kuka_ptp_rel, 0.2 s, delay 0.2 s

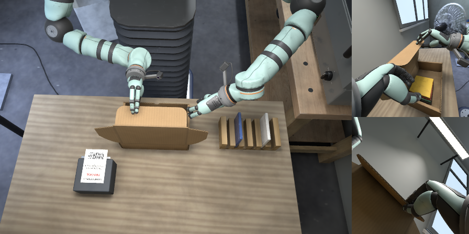R joints 35 22 -72 96 -41 -93 127, 488 -20 228, 93 1 -37, 37 0 93, 2, tips 12 32 104, 15 46 106, 4 47 107. L joints 50 61 -62 93 127 -50 0, 450 162 191, -35 -38 -86, -73 69 -1, 28, tips 13 -19 105, 18 -60 106, 3 -60 105. Torso joints 365. Camera 822 108 977, -39 -1 -92, -4 100 1

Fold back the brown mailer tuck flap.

R: PTP_REL {A1 -1.97, A2 0.86, A3 1.98, A4 7.28, A5 4.98, A6 -1.15, A7 -5.62}
R: GRIP(13.3)
R: SET_thumb({thumb_x 0.0, thumb_y -5.2, thumb_z -1.0})
R: SET_index({index_x -0.7, index_y 5.0, index_z -1.0})
R: SET_middle({middle_x -0.4, middle_y 5.9, middle_z -1.1})
L: PTP_REL {A1 -1.80, A2 0.82, A3 1.23, A4 -0.50, A5 1.73, A6 1.53, A7 0.05}
L: GRIP(28.1)
